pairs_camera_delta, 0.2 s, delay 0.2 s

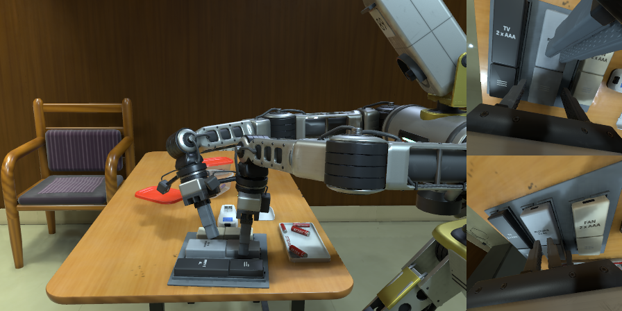R -47 170 926, 32 94 -9, 19 3 98, 12. L 24 189 920, -10 97 24, 5 -23 97, 69. Base. Camera 438, 0 -97 -23

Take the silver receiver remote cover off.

R: position x=+0 y=+10 z=+2 grip=+1 | L: position x=+0 y=+12 z=+3 rotation rx=+0.0 ry=+0.0 rz=+0.1 | base forward=+0 left=+0 turn_left=+0.0
